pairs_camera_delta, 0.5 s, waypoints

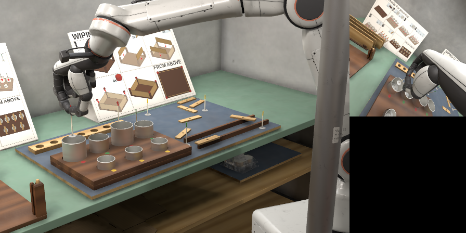R -254 -6 1392, -7 91 42, -66 -36 66, 0, tips 25 57 154, 27 76 156, 9 64 89, -14 60 80, -31 60 72. Base. Camera 1413, -1 -94 -34

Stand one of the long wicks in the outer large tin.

position x=+2 y=+24 z=+9 rotation rx=+0.0 ry=+0.0 rz=-0.1 thumb thumb_x=+1 thumb_y=+5 thumb_z=-2 index index_x=+1 index_y=-4 index_z=-3 middle middle_x=+0 middle_y=+0 middle_z=+0 ring ring_x=+0 ring_y=+0 ring_z=+0 little little_x=+1 little_y=+0 little_z=+0 | base forward=+0 left=+0 turn_left=+0.0
